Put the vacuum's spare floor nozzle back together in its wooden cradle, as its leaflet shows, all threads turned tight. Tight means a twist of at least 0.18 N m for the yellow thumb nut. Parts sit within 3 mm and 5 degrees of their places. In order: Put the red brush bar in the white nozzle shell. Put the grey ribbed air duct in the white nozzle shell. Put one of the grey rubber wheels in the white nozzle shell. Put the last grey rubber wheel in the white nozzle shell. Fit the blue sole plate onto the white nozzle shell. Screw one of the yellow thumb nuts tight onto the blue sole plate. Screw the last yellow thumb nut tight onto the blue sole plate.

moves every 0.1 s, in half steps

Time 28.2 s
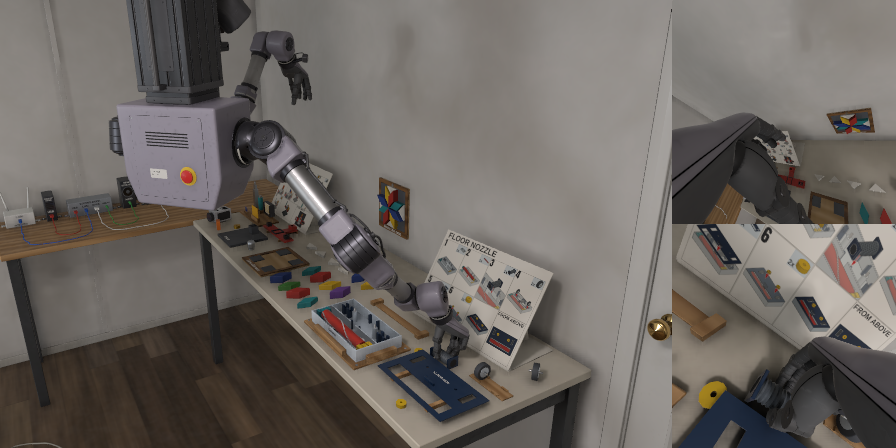C520 R570733613484598491585518550027t515521625i522563625m505564626r489541566l473538559e506630567 L464572770500600500465500407096t515512623i526395624m505394625r484394622l460398603e408582716

Rt501521495i499490498m500494497r500500497l500500497
Rt502526493i499489497m500491496
Rr500500497
Rr500500497l500500498
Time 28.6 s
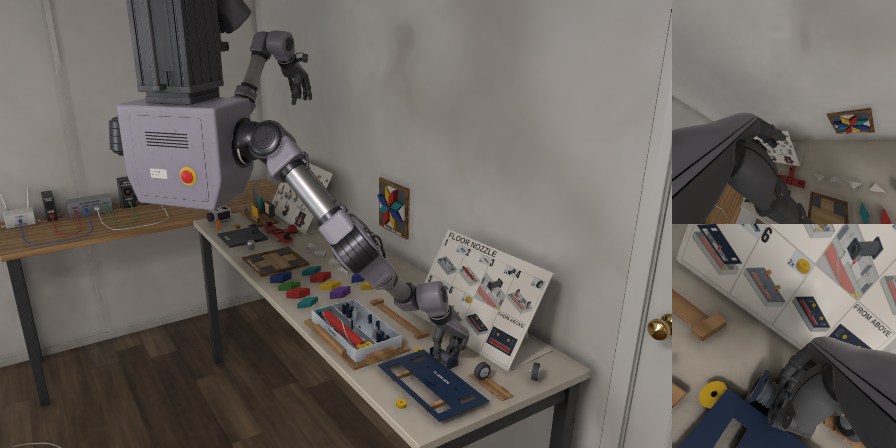C520 R570733613484598491585518550025t514522625i522562625m505563625r489541563l473538556e506630567 L464572770500600500465500407096t515512623i526395624m505394625r484394622l460398603e408582716

Rl500500498
Rr500500497l500500498
R500500500r500500497l500501498
R500484500
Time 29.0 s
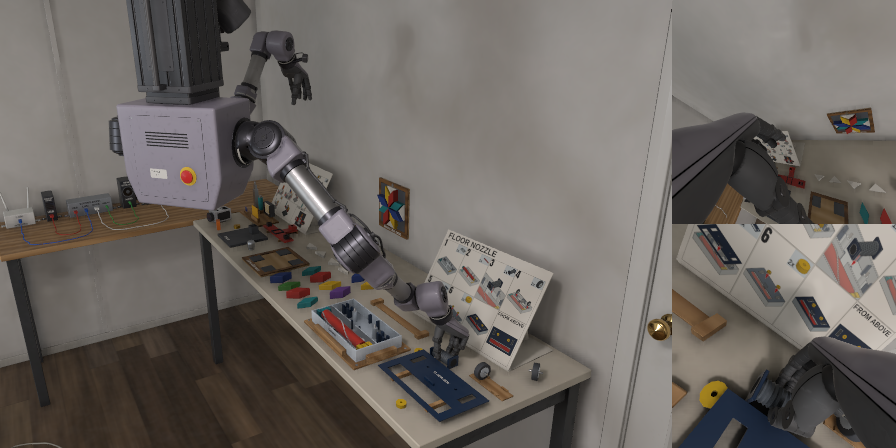C520 R570732613484598491585518550024t514523624i522562625m505563625r488541559l473538554e506630566 L464572770500600500465500407096t515512623i526395624m505394625r484394622l460398603e408582716

R496464502500496498500r500501497l500501498
R480438516500480498500
R455426535498462498500
R433436551498446498500i499489496m500491496r500501499l500501499
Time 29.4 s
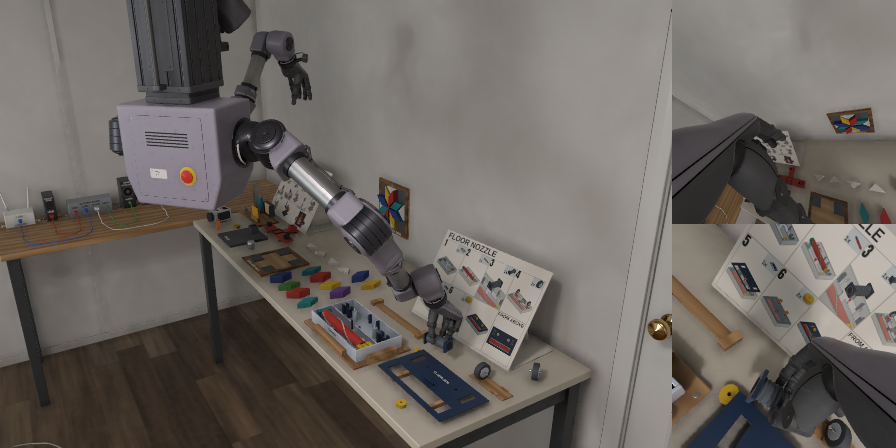C520 R564720618489599487574517565024t514523624i522562625m505563625r488542557l473539552e512617560 L464572770500600500465500407096t515512623i526395624m505394625r484394622l460398603e408582716

R418452561498434498500
R410466564498430498500
R410474566498426498500
R410484564498428498500
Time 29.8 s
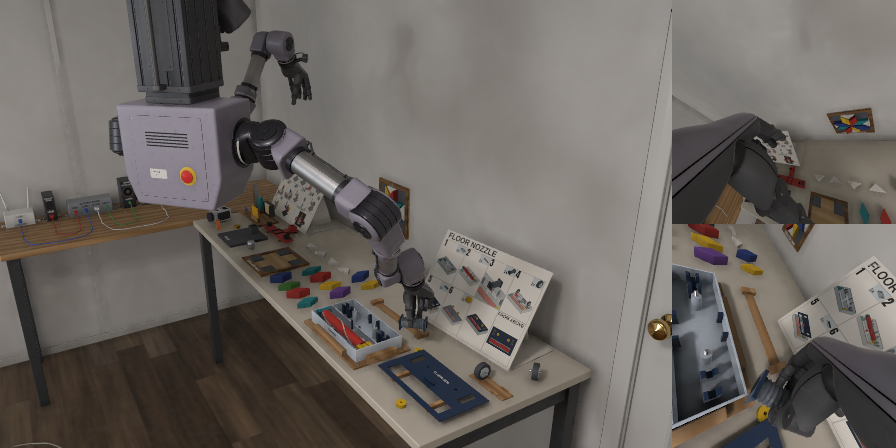C520 R549714629497598482540517590024t514523624i522562625m505563625r488542556l472540551e517607560 L464572770500600500465500406096t515512623i526395624m505394625r484394622l460398603e408582716

R408490566498426498500
R408496566500428496500
R409502568500428496500
R408512566500430498500
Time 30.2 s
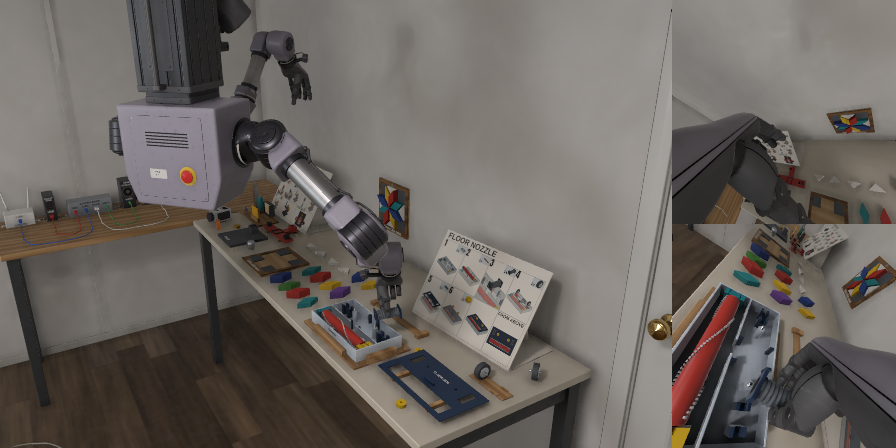C520 R528713644511598483485518597024t514523624i522562625m505563625r488542556l472540551e510619560 L464572770500600500465500407096t515512623i526395624m505394625r484394622l460398603e408582716

R412518564500434498500
R427522552502448498500
R448520538502466500500
R476514519500482500500
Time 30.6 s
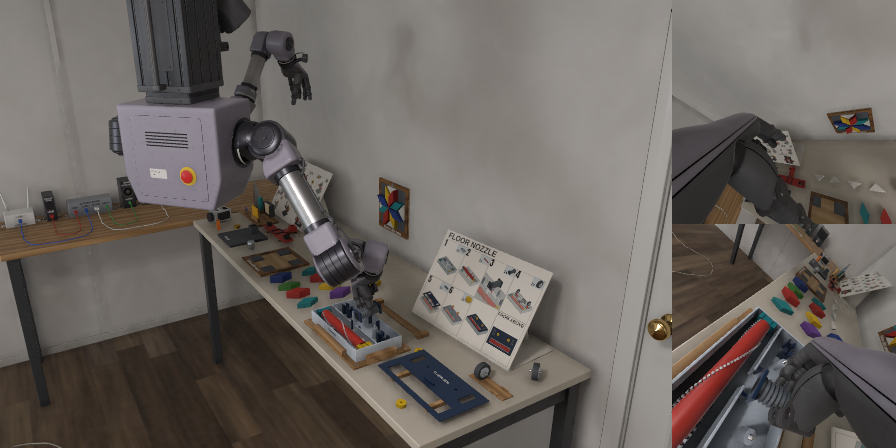C520 R514717653517598489455518587024t514523624i522562625m505563625r488542556l472540551e495638566 L464572770500600500465500407096t515512623i526395624m505394625r484394622l460398603e408582716

R489508509
hold
hold
hold
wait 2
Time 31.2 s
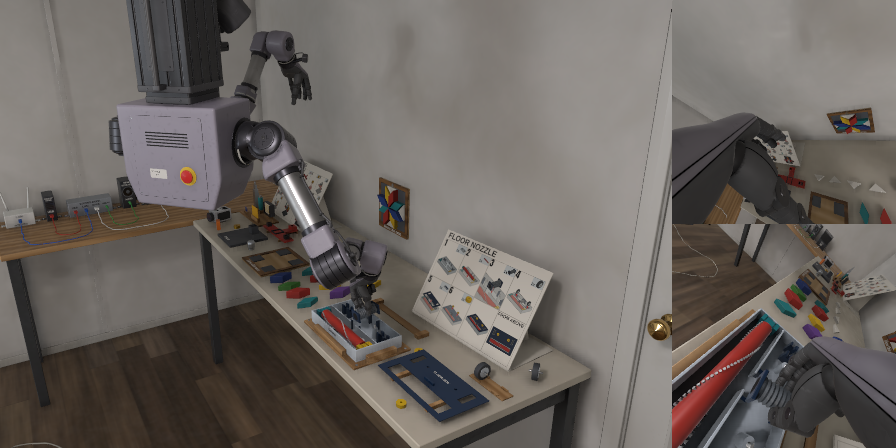C520 R514718654517598489454518587024t514523624i522562625m505563625r488542556l472540551e493641567 L464572770500600500465500407096t515512623i526395624m505394625r484394622l460398603e408582716

R498502504500506500500
R497504508502510500500
R495504509502510498500
R498502504500506498500
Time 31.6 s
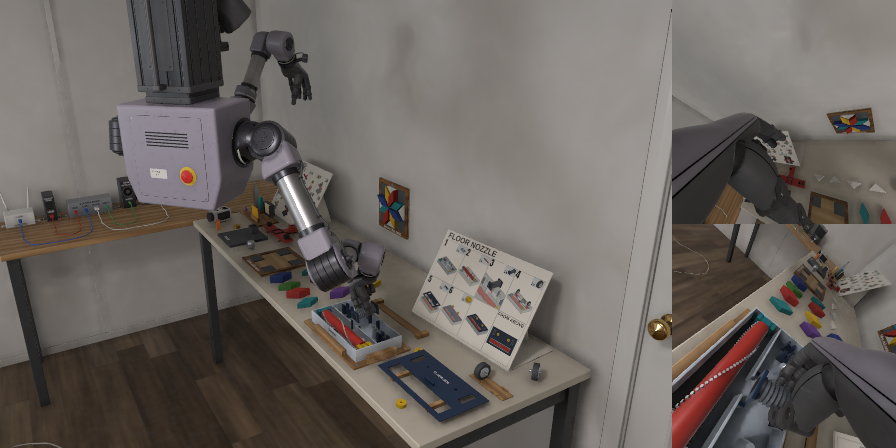C520 R513718655517598489459518589024t514523624i522562625m505563625r488542556l472540551e490642568 L464572770500600500465500407096t515512623i526395624m505394625r484394622l460398603e408582716

R500506502
R502510500
R500512500
R498510500
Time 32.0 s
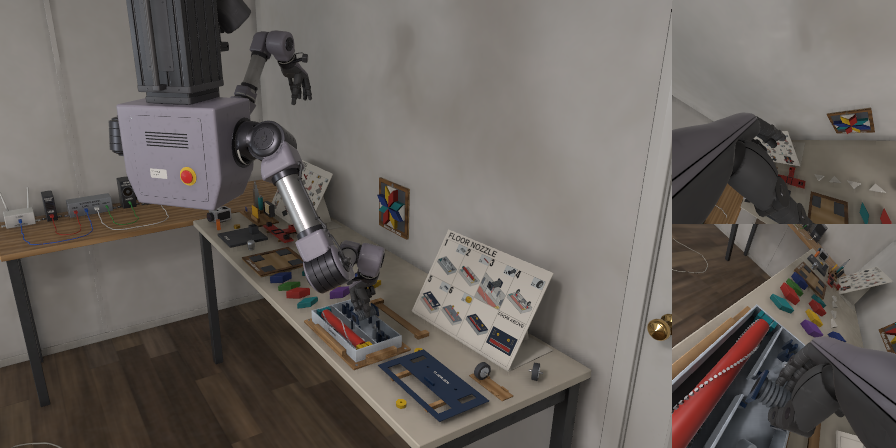C520 R513720655517598488459518590024t514523624i522562625m505563625r488542556l472540551e488644569 L464572770500600500465500406096t515512623i526395624m505394625r484394622l460398603e408582716

R498508500
R496506498
R498506498500500502500
R500508498498500504500
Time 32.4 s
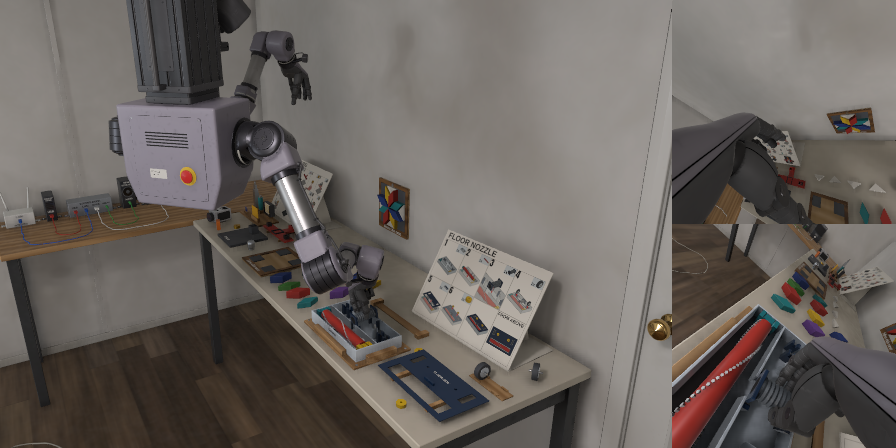C520 R512722655516598488459518589024t514523624i522562625m505563625r488542556l472540551e487645569 L464572770500600500465500407096t515512623i526395624m505394625r484394622l460398603e408582716

R504510500497502506500
R504512502495500509500
R504514504495500509500
R504518504495500509500
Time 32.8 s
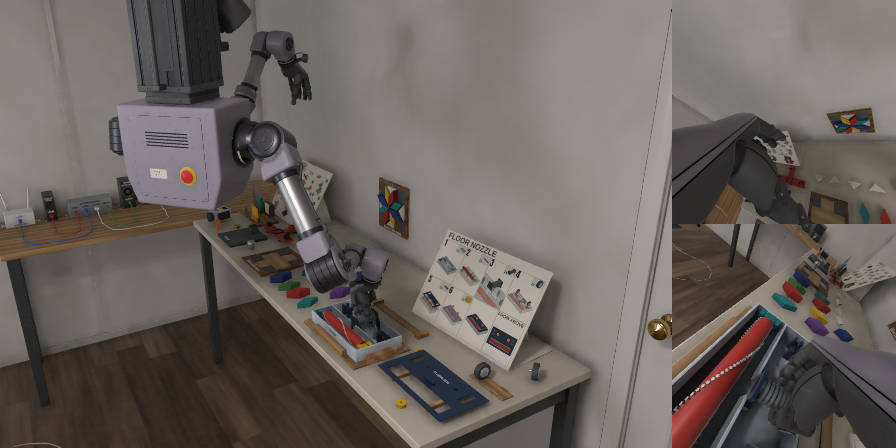C520 R513724655511598485458518589024t514523624i522562625m505563625r488542556l472540551e489646572 L464572770500600500465500406096t515512623i526395624m505394625r484394622l460398603e408582716

R502520502497500506500
R502520500498500504500
R500520500
R500516500
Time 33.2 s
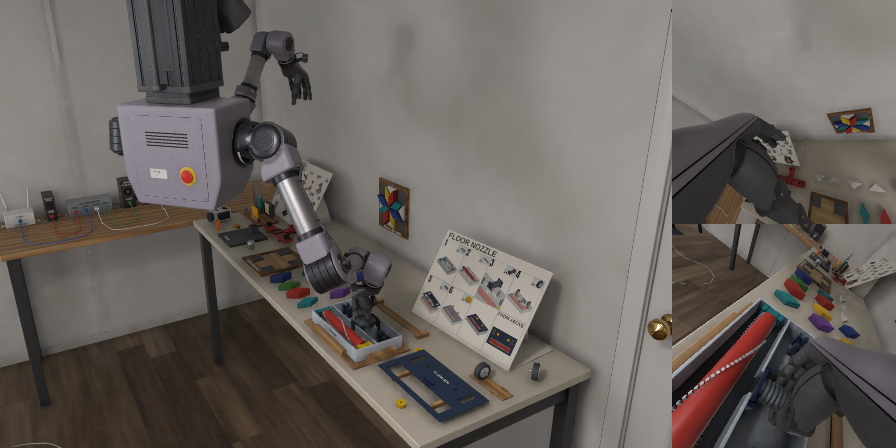C520 R513729655508598483458518589024t514523624i522562625m505563625r488542556l472540551e488648576 L464572770500600500465500407096t515512623i526395624m505394625r484394622l460398603e408582716

R500510500
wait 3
Rt502512498i500494499m500495499
Rt501500500i500499500m500499500
Rt500499500i500501500m500501500
hold
Rt500500499i500501500m500501500
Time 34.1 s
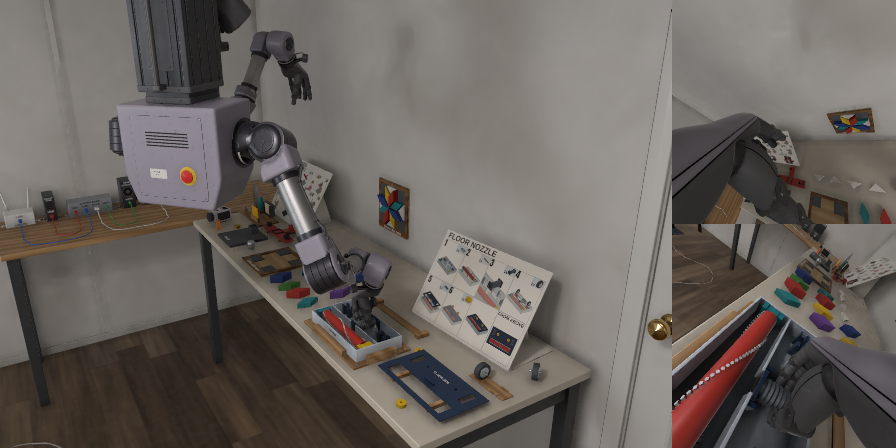C520 R513730655508598484458518589028t514521625i522563625m505564625r488542556l472540551e488649576 L464572770500600500465500407096t515512623i526395624m505394625r484394622l460398603e408582716

Ri500501500m500502500
Rt500497500i500504500m500504500
Rt500497500m500505499
Ri500502500
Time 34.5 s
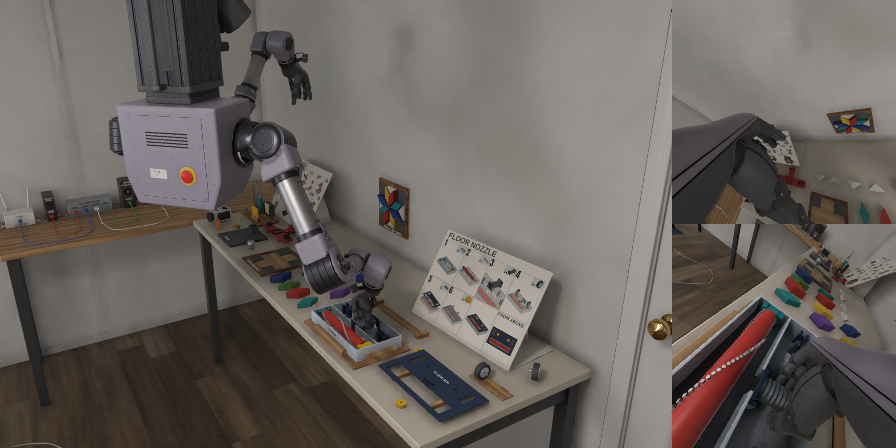C520 R513730655508598484458518589034t514518624i522567625m505568625r488542556l472540551e488649576 L464572770500600500465500407096t515512623i526395624m505394625r484394622l460398603e408582716

Rt500501500m500503500
R498490500
R498474500t500503500
R500454500
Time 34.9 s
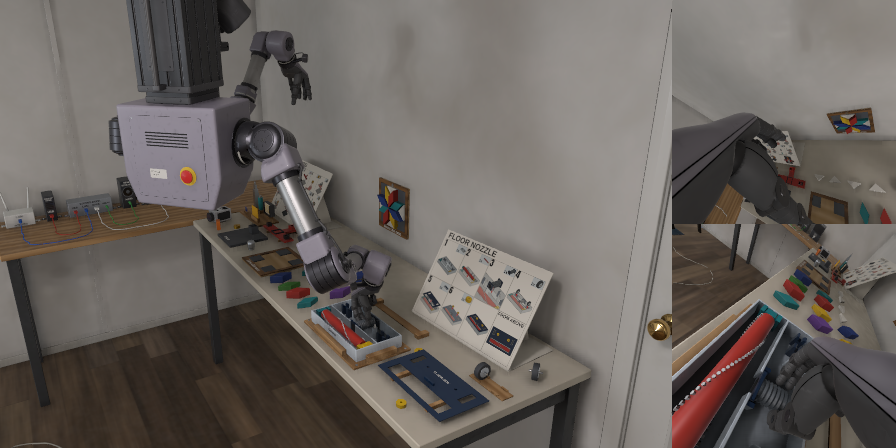C520 R513727655508598484458518589033t514520624i522567625m505570625r488542556l472540551e489647575 L464572770500600500465500407096t515512623i526395624m505394625r484394622l460398603e408582716

R502434500t500502500i500503500r500499504l500499503
R502428500t501502500r500499505l501498505
R500438500i500503500r500499505l501498506
R498458500t501502500r500499505l500499505
